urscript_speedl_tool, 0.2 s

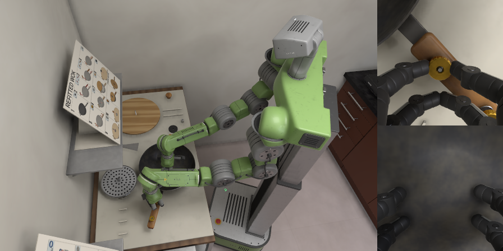R -82 1297 732, -1 100 0, -1 0 -100, 70, tips 18 -43 146, 18 43 146, -18 43 147, -18 -43 146. L -137 1228 510, 0 100 0, 58 0 -81, 16, tips 18 16 145, 18 -17 146, -18 -5 142, -18 5 142. Base. Camera 1327, 2 78 63, 100 -2 0

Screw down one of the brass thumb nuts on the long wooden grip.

speedl(in_tool([0.000, 0.000, 0.000, 0.00, 0.00, 0.00]), a=5) # right
rq_move(119) # right
set_thumb([0.000, 0.000, 0.000]) # right
set_index([0.000, 0.000, 0.000]) # right
set_middle([0.000, 0.000, 0.000]) # right
set_ring([0.000, 0.000, 0.000]) # right
speedl(in_tool([-0.003, -0.005, -0.004, 0.01, 0.00, 0.23]), a=5) # left
rq_move(251) # left
set_thumb([0.000, 0.000, 0.000]) # left
set_index([0.000, 0.000, 0.000]) # left
set_middle([0.000, 0.000, 0.000]) # left
set_ring([0.000, 0.000, 0.000]) # left
set_base([0.000, 0.000, 0.00])
